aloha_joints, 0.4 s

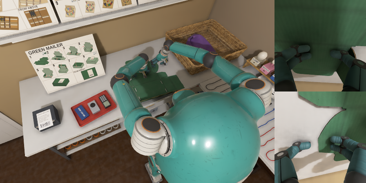R joints 74 29 -62 46 73 -65 -60, 644 -149 2, 21 13 -97, 0 99 13, 45, tips 0 -31 127, 12 31 130, -12 31 131. L joints 83 21 -81 57 71 -63 -34, 596 24 2, 25 -4 -97, 3 100 -4, 46, tips 0 32 127, 12 -32 127, -12 -29 130. Torso joints 477. Base. Camera -120 346 936, 52 -22 -83, -37 -93 2
[1.444, 0.373, -1.413, 0.991, 1.238, -1.102, -0.595, 0.36, 0.000, 0.032, 0.127, 0.012, -0.032, 0.127, -0.012, -0.029, 0.130, 1.297, 0.509, -1.084, 0.801, 1.272, -1.132, -1.045, 0.36, 0.000, -0.031, 0.127, 0.012, 0.031, 0.130, -0.012, 0.031, 0.131, 0.477, 0.000, 0.000, 0.000]

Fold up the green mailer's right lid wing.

[1.441, 0.374, -1.420, 0.992, 1.228, -1.090, -0.590, 0.35, 0.000, 0.031, 0.130, 0.012, -0.031, 0.130, -0.012, -0.030, 0.130, 1.315, 0.466, -1.083, 0.775, 1.262, -1.127, -1.023, 0.37, 0.000, -0.033, 0.132, 0.012, 0.031, 0.131, -0.012, 0.031, 0.131, 0.474, 0.000, 0.000, 0.000]
